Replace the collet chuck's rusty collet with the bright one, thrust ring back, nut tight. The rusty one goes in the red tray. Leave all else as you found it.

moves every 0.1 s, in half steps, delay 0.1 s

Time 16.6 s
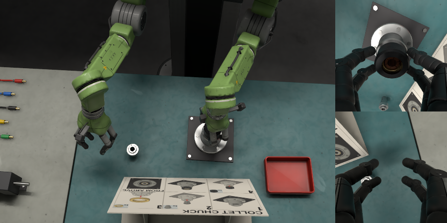C568 R437788338491594466406503533039t518472647i518527647m482527647r482473647e463754430 L528799355500600500519500402052t518534646i518466646m482466646r482534646e560758422

L502500501500612500500e499506498
L501498502498612499500
L501498502498612499500
L501498502500614500500
L499500502500614500500
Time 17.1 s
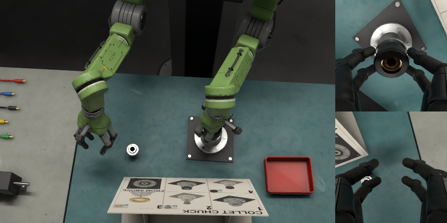C568 R437788338491594466406503533039t518472647i518527647m482527647r482473647e463754430 L528799355500600500420499440052t518534646i518466646m482466646r482534646e559761421

L499500502500604500500
L501500502500568500500
hold
L501498502500504500500
hold
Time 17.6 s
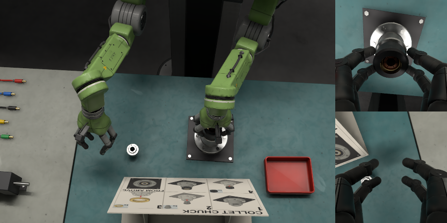C568 R437788338491594466406503533039t518472647i518527647m482527647r482473647e463754430 L528800355500600500400500496052t518534646i518466646m482466646r482534646e559763421

Lt500498500i500503500m500503500r500497500
Lt500495500i500505500m500505500r500495500
L500498500
Lt500495500i500501500m500505500r500495500
Lt500501500i500499500m500501500r500495500
Lr500499500
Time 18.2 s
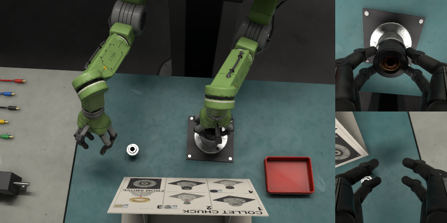C568 R437788338491594466406503533039t518472647i518527647m482527647r482473647e463754430 L528799355500600500400500496047t518531647i518468647m482470647r482529647e559763420

Lt500488497i500518496m500517496r500485496
Lt500476492i500534488m500533487r500468487
L501498502498492499500t500468487i500544479m500544478r500457478
L501498502498454499500i500542480m500542479r500458479
L502496501500414500500m500541480
L502496501500392500500r500459480
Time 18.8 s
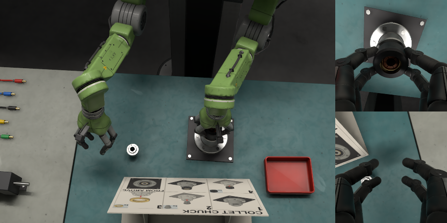C568 R437788338491594466406503533039t518472647i518527647m482527647r482473647e463754430 L528800355500600500401500483040t519528646i518471646m482473646r482526646e559762421

L501496502500388500500
L501496502500386500500
L501496502500386500500
L503496503500386500500
L503496503500386500500
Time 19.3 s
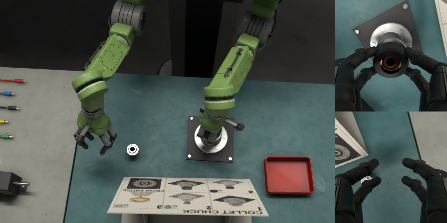C568 R437788338491594466406503533039t518472647i518527647m482527647r482473647e463754430 L528800355500600500469500405040t519528645i518471646m482473646r482526646e560756422

L503496505500388500500
L503496505500388500500
L503496505500388500500
L503496505500386500500
L503494505500386500500
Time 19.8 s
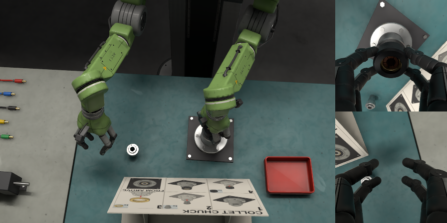C568 R437788338491594466406503533039t518472647i518527647m482527647r482473647e463754430 L528800354500600500556500417040t519528645i518471646m482473646r482526646e560752423

L500494506500386500500
L500494506500388500500
L500494506500388500500e500486500
L500494506500386500500
L500494506500386500500
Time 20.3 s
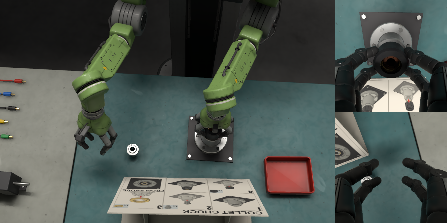C568 R437788338490594466406502533039t518472647i518527647m482527647r482473647e463754430 L528799354500600500600500503040t519527645i518471646m482473646r482526646e561747424

L498494506500386500500e500486500
L498494506499388502500
L498494506499388502500e500492500
L499494504500388500500e499498498
L497494503500386500500
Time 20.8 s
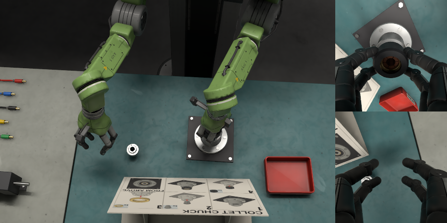C568 R437788338490594466406502533039t518472647i518527647m482527647r482473647e463754430 L528799355500600500551500586040t519527645i518471646m482473646r482526646e561744425

Re499498498 L497494503498386499500e499502498
L497494503498388499500
L497494503499388502500
L498494501499386502500
L499494502500386500500
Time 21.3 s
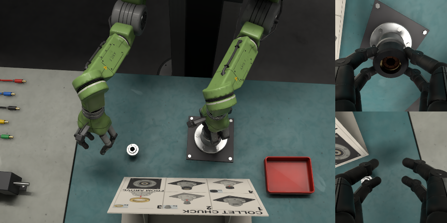C568 R437788338490594466406502533039t518472647i518527647m482527647r482473647e463753430 L528799355500600500455500589040t519527645i518471646m482473646r482526646e561743425

L499494502500388500500
L499494502498388499500
L499494502498386499500
L499494502500392500500
L502494501500432500500
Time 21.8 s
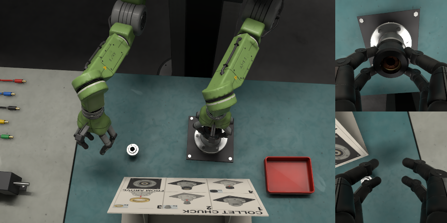C568 R437788338491594466406503533039t518472647i518527647m482527647r482473647e463753430 L528799355500600500400500499040t519527645i518471646m482473646r482526646e561738425

L501494502500472500500
Lt499471489i501541481m501541481r501459480
Li501542481m501541481r501459480
Lt499478492i501533487m501532487r501468487
Re501498498 Lt500492498i500512497m500512497r500488497e499508498
L501496502t500501500i500499500m500499500r500500501
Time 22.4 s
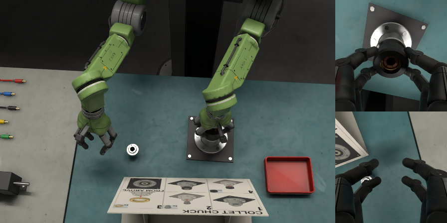C568 R437788338491594466406503533039t518472647i518527647m482527647r482473647e463753430 L528799355500600500402500478040t519528646i518471646m482473646r482526646e561738425

Lt500501500i500499500m500499500r500501500
L502498501t500501500i500499500m500499500r500501500
L502500501t500501500i500499500m500499500r500501499
L501500502500508500500t500502500i500498500m500498500r500502500
L501500502500546500500i500498500m500498500r500502500
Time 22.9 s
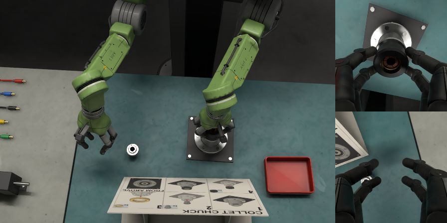C568 R437788338491594466406503533039t518472647i518527647m482527647r482473647e463753430 L528799355500600500402500478046t519531646i518468646m482470646r482530647e561740424

L501500502500588500500t500502500r500501500
L499500502500610500500t500501500
L501500502500612500500m500498500r500502500
L501500502500612500500
L501498502500614500500t499500500
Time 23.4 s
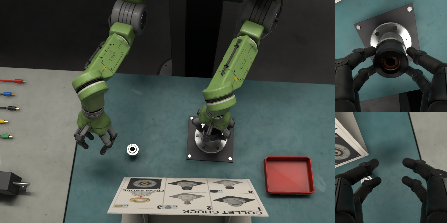C568 R437788338491594466406503533039t518472647i518527647m482527647r482473647e463753430 L528799355500600500412500547050t519533646i518467646m482468646r482531646e561742424

L501500502500614500500t499501500
L501500502500612500500r500501500
L500498500500612500500r500501500
L499498502500614500500
L501500502500614500500m500499500
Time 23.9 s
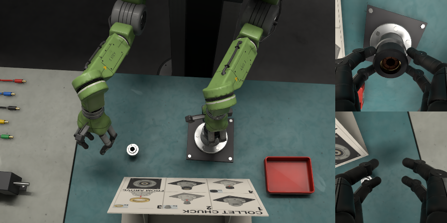C568 R437788338491594466406503533039t518472647i518527647m482527647r482473647e463753430 L528799355500600500493500600051t518533646i518467646m482467646r482533646e561746424

L501500502500612500500
L501498502500612500500
L501498502500614500500
L500498500500614500500
L500500500501612498500
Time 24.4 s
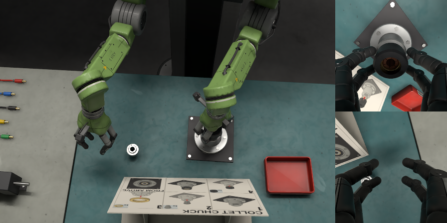C568 R437788338491594466406503533039t518472647i518527647m482527647r482473647e463753430 L528799355500600499581500559051t518533646i518467646m482466646r482533646e561750424

L501500502501612498500
L501500502500614500500
L501498502500614500500
L501498502500614500500
L501498502500612500500
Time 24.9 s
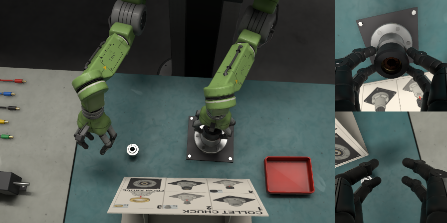C568 R437788338491594466406503533039t518472647i518527647m482527647r482473647e463753430 L528799355500600500593500463051t518533646i518467646m482466646r482533646e560754423

L501500502500612500500
L499500502501614498500
L500498500500614500500
L499498502500612500500
L501500502500612500500e501506498
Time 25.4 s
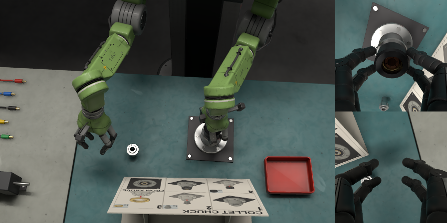C568 R437788338491594466406503533039t518472647i518527647m482527647r482473647e463753430 L528799355500600500509500400051t518533646i518467646m482466646r482533646e559759422

L501500502500614500500
L501498502500612500500e500498500
Re499502498 L501498502500612500500
L501498502500614500500
L502500501500614500500
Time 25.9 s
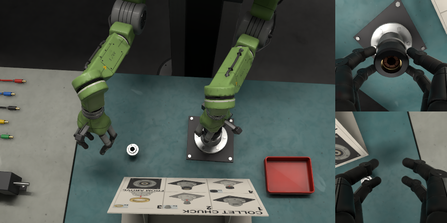C568 R437788338490593466406502533039t518472647i518527647m482527647r482473647e463753430 L528799355500600500427500432051t518533646i518467646m482466646r482533646e559759421

L500498500498606499500
L499500502500568500500
L501500502500528500500
hold
hold
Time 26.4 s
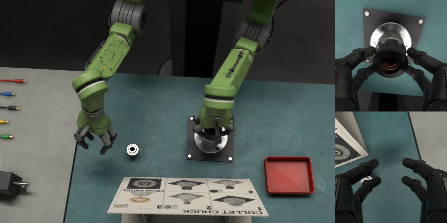C568 R437788338491594466406503533039t518472647i518527647m482527647r482473647e463753430 L528799355500600500400500496051t518534646i518467646m482466646r482533646e559763420

L501498502t500498500i500502500m500502500r500497500
Lt500496500i500504500m500505500r500495500
hold
Lt500496500i500504500m500505500r500495500
L501498502500498500500t500501500i500499500m500505500r500501500
Lt500495499i500509498m500509498r500491498
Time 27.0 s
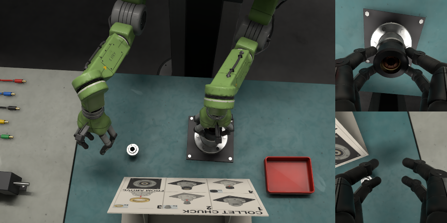C568 R437788338491594466406503533039t518472647i518527647m482527647r482473647e463753430 L528799355500600500400500496046t518531646i518469646m482470646r482530647e559763421

Lt500483495i500526492m500525492r500474491
L499498502499492502500t500471490i500540483m500538483r500460482
L499498502499454502500t500469488i500542481m500541481r500458480
L499496502500414500500m500540481
L500496500500392500500t499471488
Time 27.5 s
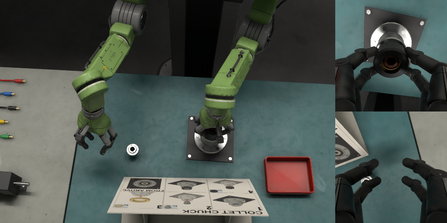C568 R437788338491594466406503533039t518472647i518527647m482527647r482473647e463753430 L528799355500600500401500483041t519528646i518471646m482473646r482527646e559762421

L502496501500388500500
L502496501500386500500r500461481
L501496502500386500500
L503496503500388500500
L503496503500388500500e501486502
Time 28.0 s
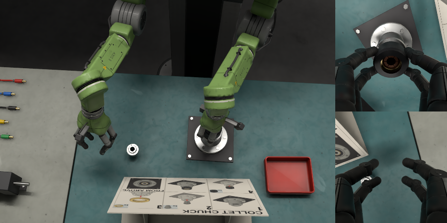C568 R437788338491594466406503533039t518472647i518527647m482527647r482473647e463753430 L527799355500600500460500408041t519528646i518471646m482473646r482526646e560757422

L503496503500386500500
L503496505500386500500
L503496505500388500500
L503496505500388500500
L503496505500386500500
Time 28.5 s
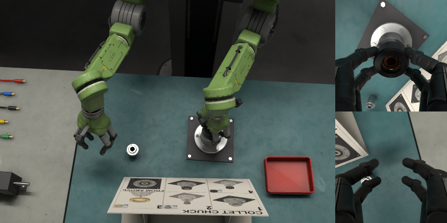C568 R437788338491594466406503533039t518472647i518527647m482527647r482473647e463753430 L528799354500600500556500417041t519528646i518471646m482473646r482527646e560753423

L502496507500386500500
L502496507500388500500e501484502
L502496507500388500500
L500496506500386500500
L500496506500386500500
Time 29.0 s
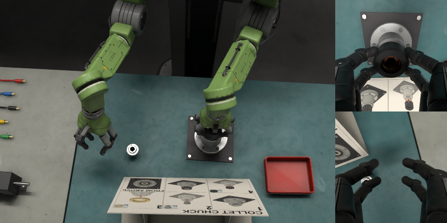C568 R437788338490594466406502533039t518472647i518527647m482527647r482473647e463753430 L528799354500600500600500503041t519528646i518471646m482473646r482526646e561748424

L500494506500388500500e500486500
L498494506500388500500e500496500
L498494506500386500500
Re499498498 L498494506500386500500e500500500
L498494506500388500500e499504498
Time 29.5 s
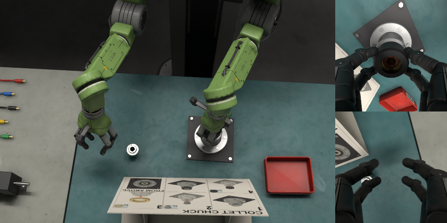C568 R437788338490594466406502533039t518472647i518527647m482527647r482473647e463753430 L528799354500600500550500586041t519528646i518471646m482473646r482526646e561744424

L496494505500388500500e499502498
L497494503500388500500e499498498
L497494503499388502500e499496498
L497494503499386502500e499502498
L497494503500386500500
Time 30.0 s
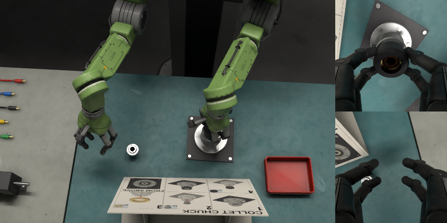C568 R437788338490594466406502533039t518472647i518527647m482527647r482473647e463753431 L528799355500600500454500589041t519528646i518471646m482473646r482526646e561745424

L498494501500388500500
L498494501500388500500
L499494502500396500500
L499494502500404500500
L500494500500428500500
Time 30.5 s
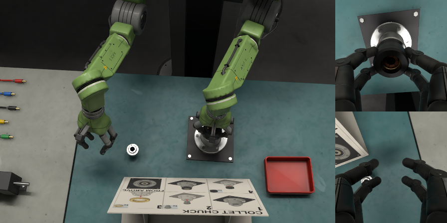C568 R437788338490594466406503533039t518472647i518527647m482527647r482473647e463753430 L528799355500600500401500511041t519528646i518471646m482473646r482526646e561741425

L500494500500462500500
hold
Le500514500
Le500516500
hold
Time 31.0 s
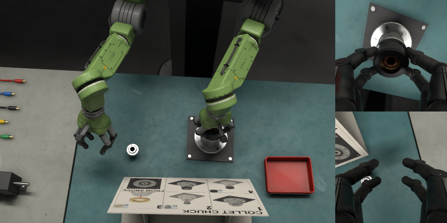C568 R437788338490594466406503533039t518472647i518527647m482527647r482473647e463753430 L528799355500600500403500477041t519528646i518471646m482473646r482526646e561740425

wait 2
Lt499485495i501523493m501522493r501479493
L502496501t500499500i500501500m500501500r500499500
L502498501t500501500i500499500m500499500r500501500
Lt500501500i500499500m500499500r500501500
L501500502500502500500t500502500i500499500m500499500r500501500
L501500502500510500500t500502500i500498500m500499500r500502500
L501500502500546500500t500503500m500498500
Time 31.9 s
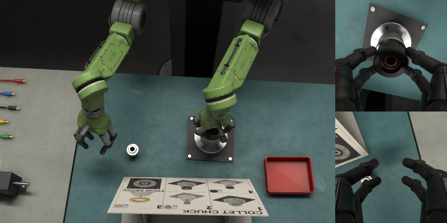C568 R437788338491594466406503533039t518472647i518527647m482527647r482473647e463753430 L528799355500600500402500478047t519531646i518468646m482470646r482529646e561741424

L501500502500586500500t500501500
L501500502500608500500i500500499
L501500502500614500500i500501500
L501500502500614500500m500499500r500502500
L501500502500612500500i500500501
